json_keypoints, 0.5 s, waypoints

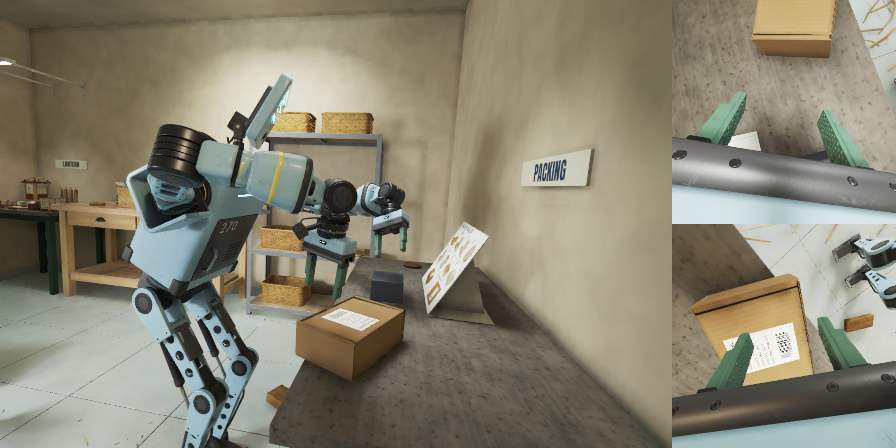R 530 -341 164, -12 6 -99, -91 39 14, 71. L 654 -23 198, 8 -58 -81, -84 40 -37, 79. Base. Camera 713 -1009 391, -23 97 -12, 97 24 5
{"right": {"points": [544.9, -348.2, 282.5, 571.6, -358.7, 157.5, 488.7, -323.7, 169.8]}, "left": {"points": [643.9, 46.8, 295.6, 612.3, -2.8, 179.9, 695.1, -42.8, 216.8]}, "base": [0.0, 0.0, 0.000]}

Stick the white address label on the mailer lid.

{"right": {"points": [509.3, -428.8, 322.5, 540.1, -441.3, 196.8, 448.7, -402.8, 210.5]}, "left": {"points": [652.1, 63.0, 299.8, 620.0, 13.9, 183.7, 704.0, -26.6, 221.0]}, "base": [-0.5, 0.0, 0.001]}
